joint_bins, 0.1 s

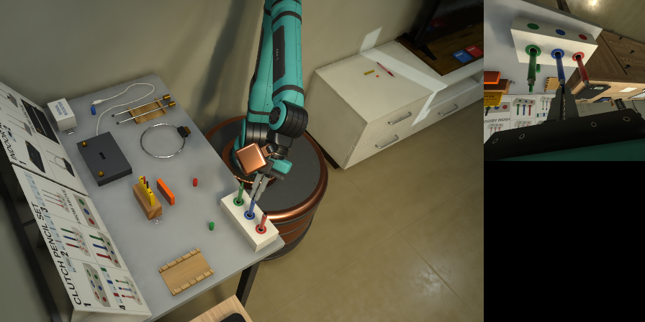R joints -61 -22 127 -26 42 42, 356 393 156, 53 34 -78, -54 84 0, 4. Camera 827 902 1152, -39 -49 -78, -86 49 12

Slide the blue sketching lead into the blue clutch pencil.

128 128 128 128 128 128 1
